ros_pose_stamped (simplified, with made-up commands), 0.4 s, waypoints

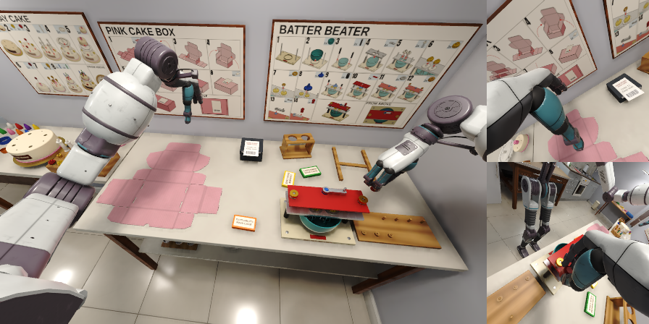R 535 -395 244, 0 -2 -100, -42 91 -2, 16, tips 22 40 153, 34 75 154, 9 76 155. L 742 286 347, 0 0 -100, -100 0 0, 119, tips 21 13 152, 30 -130 154, 6 -130 154. Base. Camera 105 10 749, 68 8 -73, 12 -99 0
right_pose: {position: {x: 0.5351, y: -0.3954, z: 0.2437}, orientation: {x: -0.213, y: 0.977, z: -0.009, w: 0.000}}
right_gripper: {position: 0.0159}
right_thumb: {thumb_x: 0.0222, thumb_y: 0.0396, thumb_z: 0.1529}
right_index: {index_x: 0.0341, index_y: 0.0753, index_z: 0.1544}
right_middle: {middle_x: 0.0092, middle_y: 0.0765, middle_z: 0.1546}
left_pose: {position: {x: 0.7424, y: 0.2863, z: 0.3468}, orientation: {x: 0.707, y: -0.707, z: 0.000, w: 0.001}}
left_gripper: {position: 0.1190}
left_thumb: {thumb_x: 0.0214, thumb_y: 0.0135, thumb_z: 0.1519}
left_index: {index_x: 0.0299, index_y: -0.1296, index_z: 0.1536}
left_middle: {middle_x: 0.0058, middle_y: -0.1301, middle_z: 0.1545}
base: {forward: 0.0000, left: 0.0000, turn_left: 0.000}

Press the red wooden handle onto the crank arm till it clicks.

right_pose: {position: {x: 0.5329, y: -0.3301, z: 0.3038}, orientation: {x: -0.070, y: 0.998, z: -0.002, w: 0.001}}
right_gripper: {position: 0.0011}
right_thumb: {thumb_x: 0.0231, thumb_y: 0.0554, thumb_z: 0.1480}
right_index: {index_x: 0.0327, index_y: 0.0684, index_z: 0.1524}
right_middle: {middle_x: 0.0087, middle_y: 0.0674, middle_z: 0.1507}
left_pose: {position: {x: 0.7428, y: 0.2867, z: 0.3479}, orientation: {x: 0.707, y: -0.707, z: 0.000, w: 0.000}}
base: {forward: 0.0000, left: 0.0001, turn_left: 0.000}
